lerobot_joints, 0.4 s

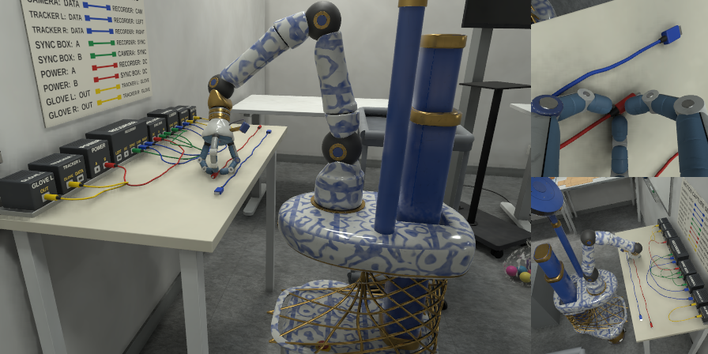R joints 11 6 12 122 37 62 -57, 387 140 808, -8 54 -83, 80 53 27, 17, tips 0 -18 133, 13 8 133, -13 8 133. Torso joints 301. Base. Camera 74 1070 1156, 18 -92 -35, -98 -19 1
{"j1.pos": 11.1, "j2.pos": 6.5, "j3.pos": 12.3, "j4.pos": 122.4, "j5.pos": 36.7, "j6.pos": 61.8, "j7.pos": -57.5, "grip.pos": 12, "thumb_x.pos": 0.0, "thumb_y.pos": -17.8, "thumb_z.pos": 133.0, "index_x.pos": 13.4, "index_y.pos": 7.6, "index_z.pos": 132.9, "middle_x.pos": -13.5, "middle_y.pos": 8.1, "middle_z.pos": 133.3, "t1.pos": 300.7, "forward.pos": 0.0, "left.pos": 0.0, "turn_left.pos": 0.0}

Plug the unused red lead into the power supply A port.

{"j1.pos": 11.1, "j2.pos": 6.7, "j3.pos": 12.3, "j4.pos": 122.7, "j5.pos": 36.8, "j6.pos": 61.3, "j7.pos": -57.8, "grip.pos": 5, "thumb_x.pos": 0.0, "thumb_y.pos": -10.6, "thumb_z.pos": 133.0, "index_x.pos": 11.7, "index_y.pos": 7.2, "index_z.pos": 132.9, "middle_x.pos": -10.0, "middle_y.pos": 5.6, "middle_z.pos": 132.5, "t1.pos": 300.6, "forward.pos": 0.1, "left.pos": 0.0, "turn_left.pos": 0.0}
